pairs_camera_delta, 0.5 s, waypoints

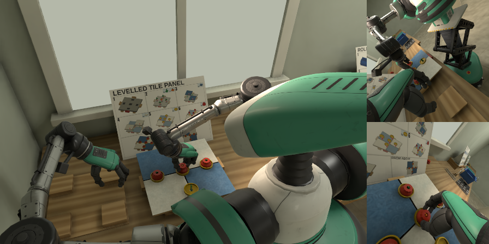R -3 164 976, -1 79 61, 71 -42 56, 24, tips 15 26 125, 24 65 126, 6 65 125, -11 43 56, -22 42 51. L -229 192 819, -1 80 60, -99 7 -10, 42, tips 15 -18 124, 24 -75 126, 6 -75 125, -10 -40 66, -21 -39 60. Base. Camera 798, 0 -80 -60

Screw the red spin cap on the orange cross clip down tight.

R: position x=-2 y=-4 z=-1 rotation rx=-0.3 ry=-36.2 rz=-27.6 grip=+12 thumb thumb_x=+0 thumb_y=-5 thumb_z=+0 index index_x=+0 index_y=+7 index_z=+0 middle middle_x=+0 middle_y=+7 middle_z=+0 ring ring_x=+1 ring_y=-2 ring_z=+3 little little_x=+1 little_y=-1 little_z=+1 | L: position x=+0 y=+0 z=+1 rotation rx=-0.4 ry=+0.3 rz=-0.2 grip=-1 thumb thumb_x=-1 thumb_y=+0 thumb_z=+0 index index_x=+0 index_y=+0 index_z=+0 middle middle_x=+0 middle_y=+0 middle_z=+0 ring ring_x=+0 ring_y=-1 ring_z=-1 little little_x=+0 little_y=+0 little_z=+0 | base forward=+0 left=+0 turn_left=+0.1
